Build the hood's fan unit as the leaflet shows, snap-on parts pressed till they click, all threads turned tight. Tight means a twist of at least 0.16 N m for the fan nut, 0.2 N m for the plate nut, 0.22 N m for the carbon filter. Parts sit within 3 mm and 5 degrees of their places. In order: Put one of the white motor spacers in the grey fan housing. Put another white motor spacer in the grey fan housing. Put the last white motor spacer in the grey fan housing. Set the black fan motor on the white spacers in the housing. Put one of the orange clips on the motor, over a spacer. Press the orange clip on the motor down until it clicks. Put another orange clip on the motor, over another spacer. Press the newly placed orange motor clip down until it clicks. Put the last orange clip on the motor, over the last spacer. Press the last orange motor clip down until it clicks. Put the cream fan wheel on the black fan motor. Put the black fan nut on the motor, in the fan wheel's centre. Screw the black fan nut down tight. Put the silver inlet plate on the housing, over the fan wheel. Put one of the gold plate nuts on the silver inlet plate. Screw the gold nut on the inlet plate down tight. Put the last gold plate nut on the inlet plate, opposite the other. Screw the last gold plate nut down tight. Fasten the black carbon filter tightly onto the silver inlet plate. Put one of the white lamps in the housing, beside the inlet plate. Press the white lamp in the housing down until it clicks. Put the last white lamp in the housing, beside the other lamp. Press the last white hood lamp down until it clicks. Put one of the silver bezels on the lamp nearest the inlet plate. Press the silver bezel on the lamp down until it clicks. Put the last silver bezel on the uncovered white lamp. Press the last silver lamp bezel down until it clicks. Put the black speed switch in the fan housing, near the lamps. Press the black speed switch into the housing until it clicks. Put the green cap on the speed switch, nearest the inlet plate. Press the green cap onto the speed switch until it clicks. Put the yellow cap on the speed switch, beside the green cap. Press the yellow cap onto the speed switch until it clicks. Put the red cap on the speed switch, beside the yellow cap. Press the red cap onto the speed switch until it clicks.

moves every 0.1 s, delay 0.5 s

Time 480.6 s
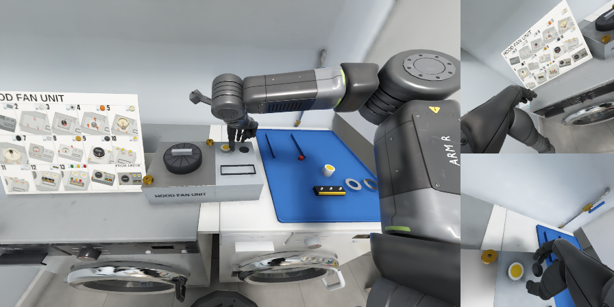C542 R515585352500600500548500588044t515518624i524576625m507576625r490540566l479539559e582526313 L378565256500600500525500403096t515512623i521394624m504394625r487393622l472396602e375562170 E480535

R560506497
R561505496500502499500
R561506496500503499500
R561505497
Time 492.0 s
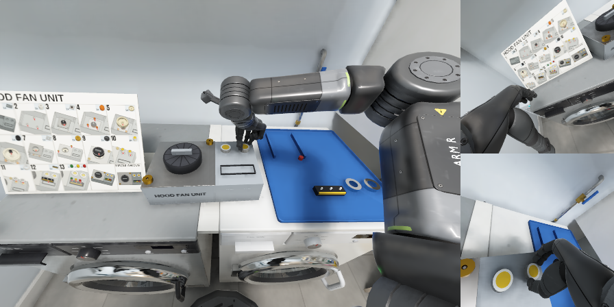C542 R517586354500600500558500581022t515528624i524565625m506565626r490540566l479539559e578525315 L378564256500600500525500403096t515512623i521394624m504394625r487393622l472396602e375562170 E480535

R501501500t499492504i501501502m500502503
R501504500t499495502i500502501m500501501r500500501l500500502
R501507500t500499501i500500501m500499500r499500500
R502509500i500499500
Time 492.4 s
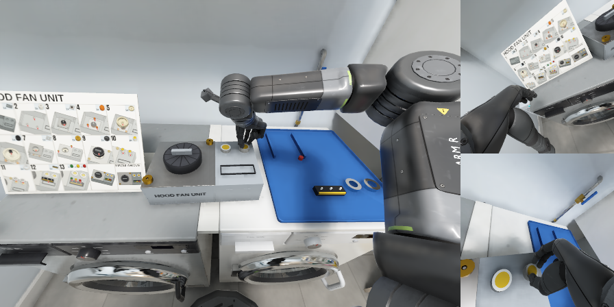C542 R517586354500600500558500581008t516538622i523561624m506560623r490540564l479539557e578525315 L378564256500600500525500403096t515512623i521394624m504394625r487393622l472396602e375562170 E480535

R502512500i501498500
R502514500t500499500
R502514500
R502515500i500498500m500501501
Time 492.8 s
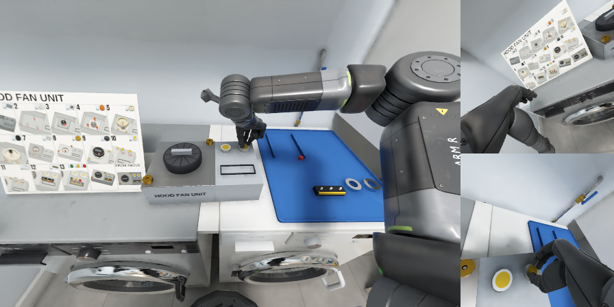C542 R517586354500600500558500581012t515534624i523562625m506560625r490540566l479539560e578525315 L378564256500600500525500403096t515512623i521394624m504394625r487393622l472396602e375562170 E480535

R502514500t500499501
R502509500t500503500i499498500m500499500
R502504500t500505499i499497499m500498499r500500499l500500499e499497499
R502500500t500501499i499501499m500502499
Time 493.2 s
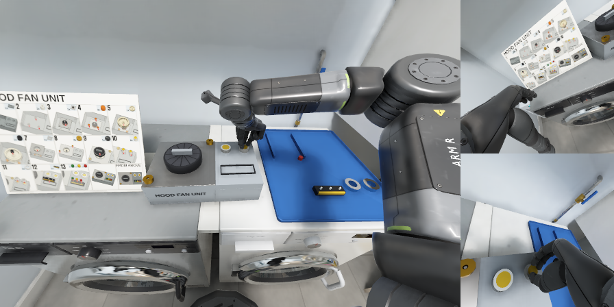C542 R517587355499600501558499581012t515534624i524561625m506560625r490540566l479539559e578526316 L378565256500600500525500403096t515512623i521394624m504394625r487393622l472396602e375562171 E480535

R502497500t500492500i500507500m500509501r501500500l501500500
R502496500t500486501i501513501m500514501l501500501
R501496500t500487501i501511501m500511501r500500501
Ri500506500
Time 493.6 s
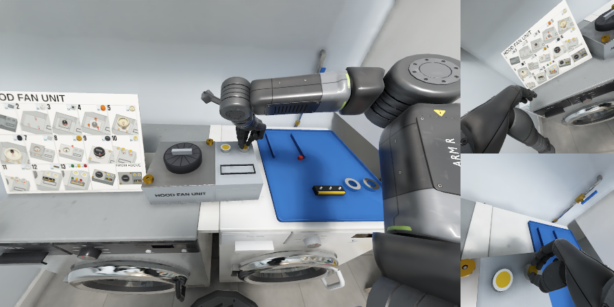C542 R517586354500600501558500581011t515534624i524561625m506559625r490540566l479539559e578526315 L378565256500600500525500403096t515512623i521394624m504394625r487393622l472396602e375562171 E480535

hold
hold
hold
R501503500
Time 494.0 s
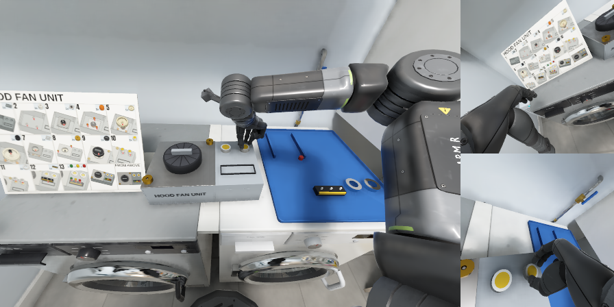C542 R517586354500600500558500581033t515523625i524571626m506571625r490540566l479539559e578524314 L378564256500600500525500403096t515512623i521394624m504394625r487393622l472396602e375562170 E480535

R501506500
R501509500
R501509500
hold
hold
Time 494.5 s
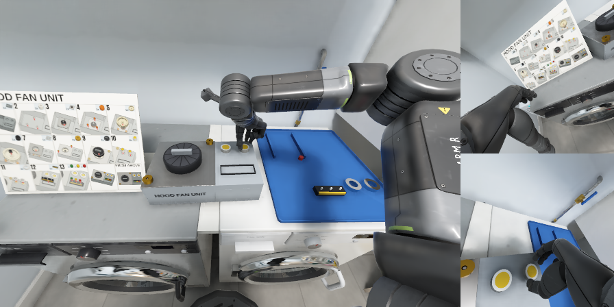C542 R517586354500600500558500581038t515521625i524573625m506573625r490540566l479539560e578525314 L378564256500600500525500403096t515512623i521394624m504394625r487393622l472396602e375562170 E480535

hold
Rt500506500i500495500m500495500
hold
Rt500506500i500495500m500495500
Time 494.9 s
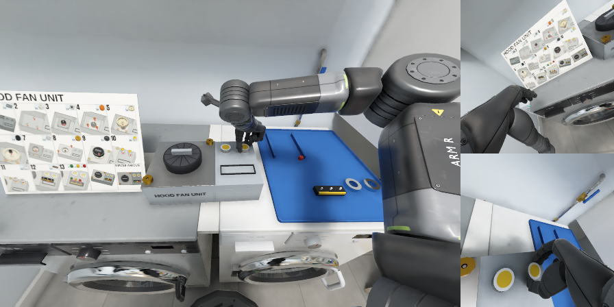C542 R517589354500600500558500581038t515521625i524573625m506573625r490540566l479539560e578526315 L378564256500600500525500403096t515512623i521394624m504394625r487393622l472396602e375562170 E480535

Rt500500499i500495500m500499500
R502500500t500505499i500498500m500497499
Rt501513497i499495499m500494498r500500498l500500498
Rt502520495i499493498m500491497r500500497
Rt502520495i499492498r500500497l501500497
